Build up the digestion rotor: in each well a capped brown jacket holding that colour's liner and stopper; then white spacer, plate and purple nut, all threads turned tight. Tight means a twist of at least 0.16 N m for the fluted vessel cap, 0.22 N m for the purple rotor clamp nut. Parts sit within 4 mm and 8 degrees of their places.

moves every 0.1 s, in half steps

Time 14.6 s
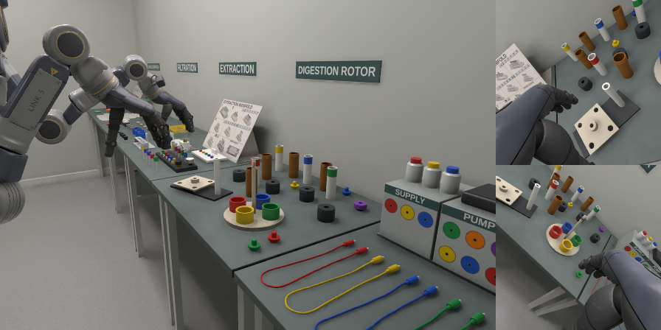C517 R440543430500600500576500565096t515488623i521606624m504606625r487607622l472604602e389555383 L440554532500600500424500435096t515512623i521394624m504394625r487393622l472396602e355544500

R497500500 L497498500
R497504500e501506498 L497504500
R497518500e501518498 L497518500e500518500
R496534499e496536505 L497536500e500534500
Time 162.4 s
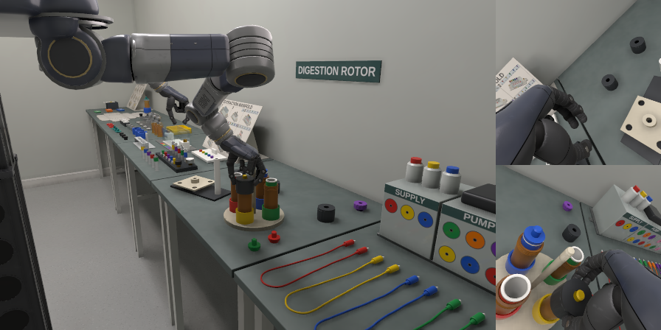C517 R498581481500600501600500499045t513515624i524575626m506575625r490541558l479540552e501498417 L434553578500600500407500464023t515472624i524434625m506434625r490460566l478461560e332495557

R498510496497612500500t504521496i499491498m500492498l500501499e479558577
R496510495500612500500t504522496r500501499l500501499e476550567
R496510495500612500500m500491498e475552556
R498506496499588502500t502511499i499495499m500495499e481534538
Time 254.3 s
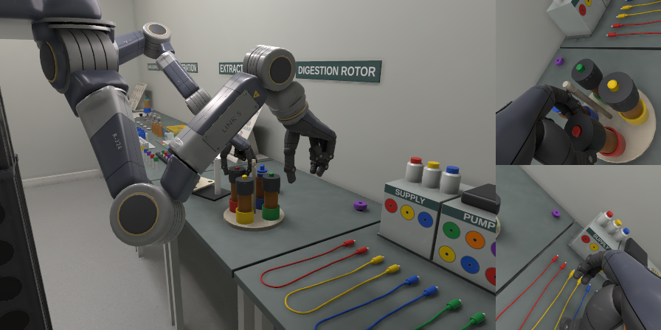C517 R529553414500600500578500563057t515510624i524583625m506583625r490540566l479539560e462555370 L492580501499600500400499505050t516487624i524422625m505422625r490457556l478458551e423481550

L497498500498434499500t499504500i500495500m500495500r500501502l500501501e524536488
L497498500500404500500m501496500r501503503l501502505e546534462
L498498499501394498500t500501500r500502506l500501503
L498500499501392498500r500501504l501502503e560540435
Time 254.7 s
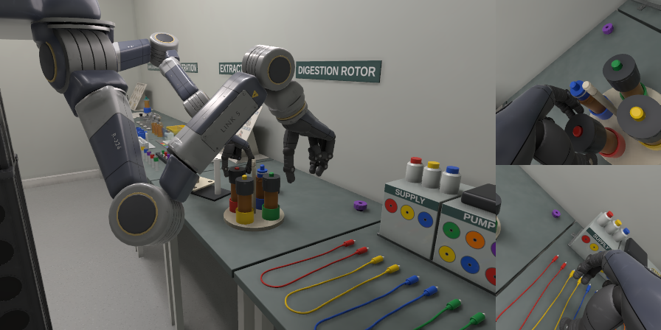C517 R529553414500600500578500563057t515510624i524583625m506583625r490540566l479539560e462555370 L492580501500600499420499440057t515490624i524418625m506417625r490460561l478460555e430489544

L498500499502392501500l501502503
L497498500502392501500r500500502e550536427
L496500499500392500500r500500502
L497498500500394500500r500500502l500500502
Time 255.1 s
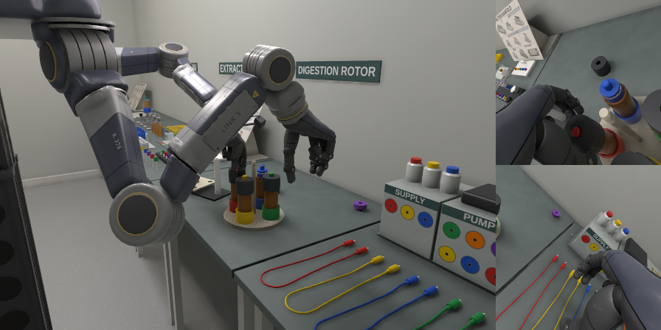C517 R529553414500600500578499563057t515510624i524583625m506583625r490540566l479539560e462555370 L492580501500600499489499401057t515490624i524418625m506417625r490460563l479462558e441497530

L496500499502394501500r500500502e525538437
Re502498501 L497500500502394501500t500495500i499505500m500505500r500500502l500499502
L497500500500394500500
L497500500500418500500t500495500i500505500m500505500
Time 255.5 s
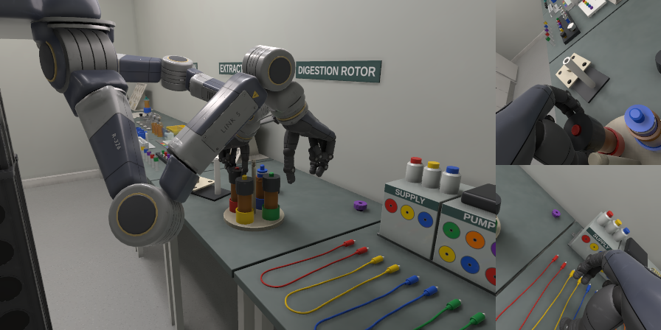C517 R529553414500600501578499563057t515510624i524583625m506583625r490540566l479539560e461555370 L492580501500600500563500422049t515486624i523422625m506421625r490460566l478461560e445507518

L496498502500462500500t500496500i500504500m500504500
L496502502t500499500i500500501m500501500
L496510502t502484497i499506499m500507498r500500499l501500498e502500494
L499512502501524498500t503469492i499514497m499514496r500500497e498494503
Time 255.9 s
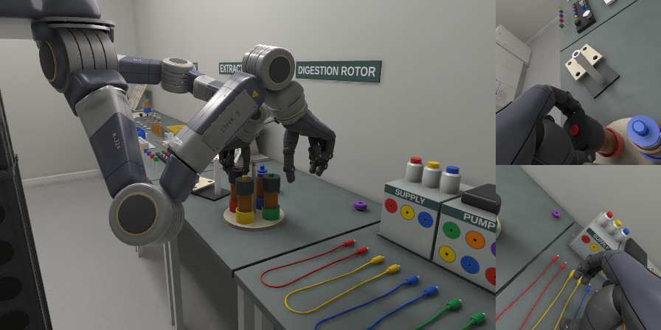C517 R529553414500600500578499563057t515510624i524583625m506583625r490540566l479539560e462555370 L492581501500600500568500427045t515483624i524424625m506423625r490460565l479461559e446508515

L500508500500566500500t504461487i498519495m499519494l501500497e495482524
L499506502500598500500t503465489i498518496m500517495r500500497e490472543
L498506503498608499500t502467491i498519496m500518495r500500497l501500497
L498506503500608500500t502471492i499517497m500516496r500500497e479460557
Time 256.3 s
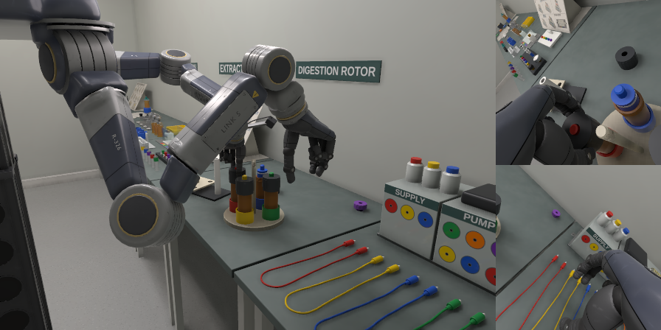C517 R529553414500600501578499563057t515510624i524583625m506583625r490540566l479539560e462556369 L492581501500600499505499400043t515482624i524424625m506423625r490460561l479461556e444502524

L498506503500610500500t501476494i499513498m500513497r500500497l500500498
L498506503500610500500t501481497i499510499m500510499r500499497l500500498e467458560
Re496494502 L496506502500610500500t500485498i499507499m500507499l500500498
L496506502502610501500t500487498i499506499m501506499r500499498l500499498
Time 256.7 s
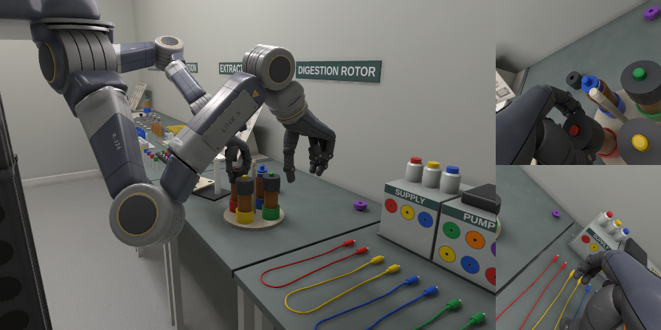C517 R529553414500600501578499563057t515510624i524583625m506583625r490540566l479539560e462555369 L492581501500600500431500427045t515484624i524425625m506424625r490460558l479461553e436492537

L496506502502608501500t500489498i499504499m501504499
L496506502500608500500t500487498i499505499m500505499r500499499l500499499e444474561
L496504502500610500500t501481497i499508499m500507499l500499499e449458544
L494500501500586500500t500490499i500504499m500504499
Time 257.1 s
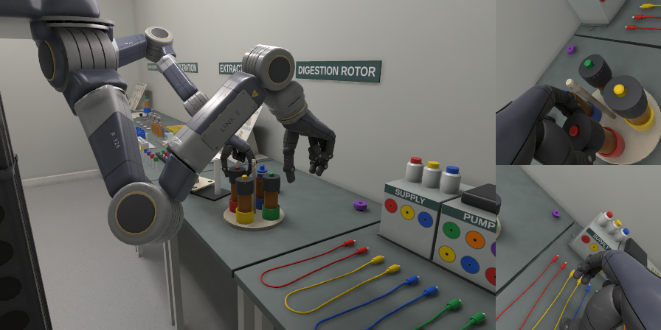C517 R529553414500600500578499563057t515510624i524583625m506583625r490540566l479539560e461555370 L492581501499600500401499488045t515485624i524425625m506424625r490459557l478459552e426485548

L496494502498542499500t500501500i501500500m501500500r500501500l500501500e478482516
L497492500498514499500t500502500i500499500m500499500l500501501
Lt500503500i499497500m500497500
L496494499501480498500t500503500i499496500m500496500e500524507
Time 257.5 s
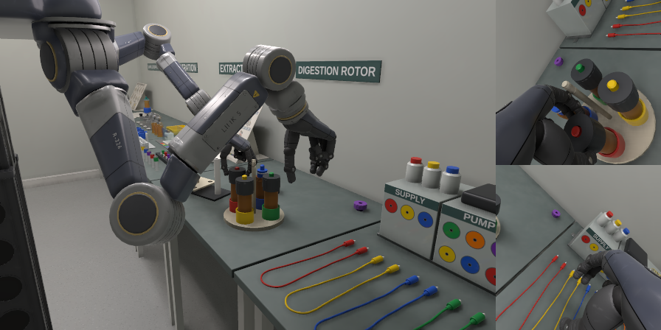C517 R529553414500600500578500563057t515510624i524583625m506583625r490540566l479539560e462555370 L492580501499600500400499506050t515488624i524422625m506421625r491460557l478460552e423482550

L496496502500444500500t500504500i500496500m500496500
L497500500500418500500t500502500i500496500m500497500r500500501e533546480
L498500499501404498500r500500503l501500502e552538454
L498500499501396498500t500499500r500501504l501501505
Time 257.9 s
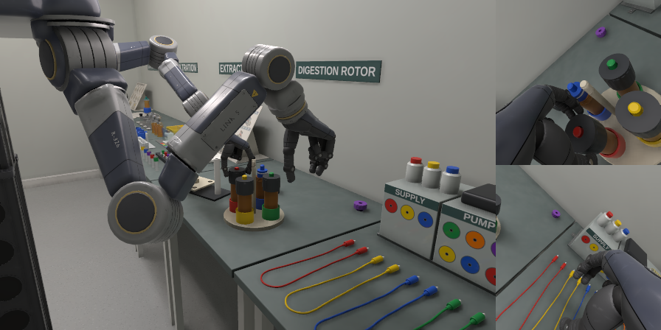C517 R529553414500600500578499563057t515510624i524583625m506583625r490540566l479539560e461555370 L492580501500600499416500446057t515490624i524418625m506418625r491460559l478460554e429491546

L498500499500394500500m500499500r500500506e558536431
L497498500502392501500l500500503
L497498500502392501500r499499503l500500503e548530423
L496500499502394501500r499500502l500500502e539526429
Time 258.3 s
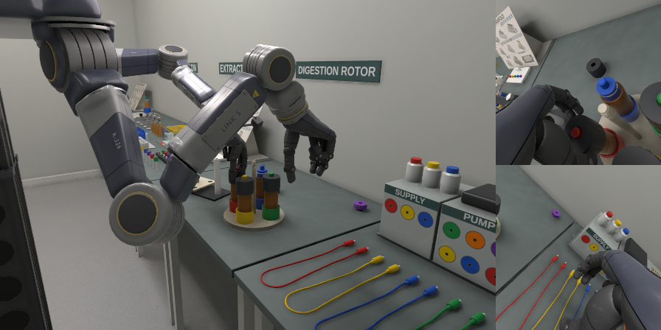C517 R529553414500600500578499563057t515510624i524583625m506583625r490540566l479539560e462555370 L492580501500600500481500402057t515489624i524418625m506417625r490460564l479461559e440499532

Re502500501 L496500499500394500500r500500502
L497498498500394500500t500494500i500505500m500505500
L499496502500394500500
L496502502500404500500i500505500m500505500
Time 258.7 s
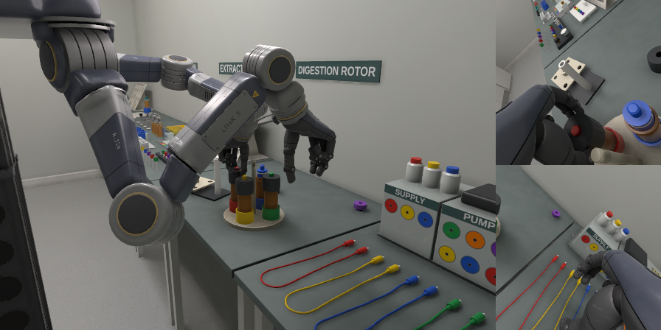C517 R529553414500600501578499563057t515510624i524583625m506583625r490540566l479539560e462555370 L492580501500600499557499418048t515485624i524422625m506421625r490460566l478461559e445506519

L496500502500444500500t500496500i500504500m500504500
L497500500500482500500t501492499m500504499
Lt502476495i499510498m499511497r500500497l500499498
Lt504462489i498517497m499518495l501500497
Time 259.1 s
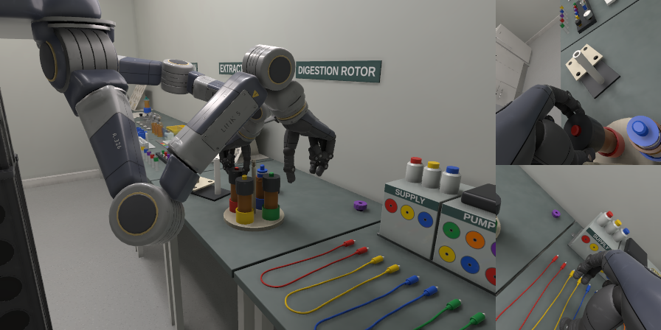C517 R529553414500600500578499563057t515510624i524583625m506583625r490540566l479539560e462555370 L492580501500600500570500428044t515483624i524424625m506422625r490460564l478460558e446509516

Lt503462488i498518496m499519494r500500497l501499497
Lt503464489i498519496r500500497l501499498
L496504502t502469491i498517497m500517495l500500498
L496510502t502474494i499514498m501514497r500500497l500500498
L497514500500528500500t501479496i499511499m501512498r500500497l500500498e500492503
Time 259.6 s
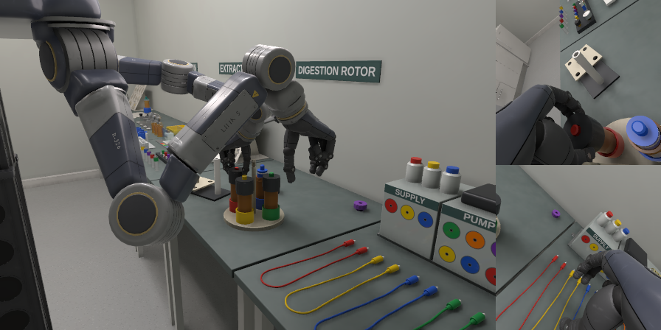C517 R529553414500600501578499563057t515510624i524583625m506583625r490540566l479539560e462555370 L492580501500600500570500428044t515482624i524424625m506422625r491460561l479460555e446509516

L497512500500572500500t501483497i499509499m500509498l500499498
L496512502500600500500t500487498i499507499m500508499r499499497l500499498
L498512503499608502500t500488498i499506499m500507499l500499498e482468554
L496512502499608502500t500486498i499507499m500508499e479464557
